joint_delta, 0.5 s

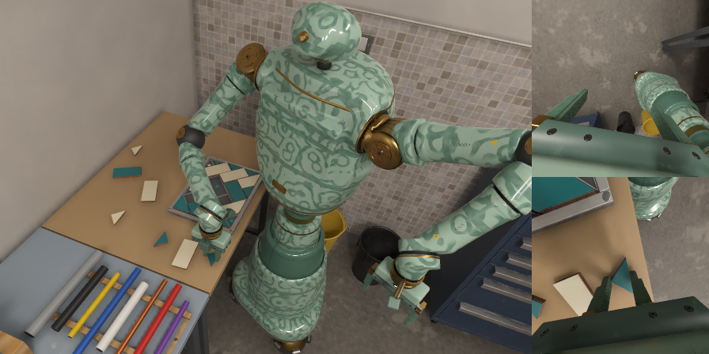R joints 47 16 -78 89 78 -104 -100, 381 -41 817, 0 0 -100, -38 93 0, 33. L joints 1 126 -46 138 93 -37 46, 212 441 997, 0 0 -100, -1 -100 0, 110. Torso joints 407. Base. Camera 771 495 1808, -54 -48 -69, -72 69 8

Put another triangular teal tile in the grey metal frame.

R517532497585549445564491 L500500500501499500501500 B500500500
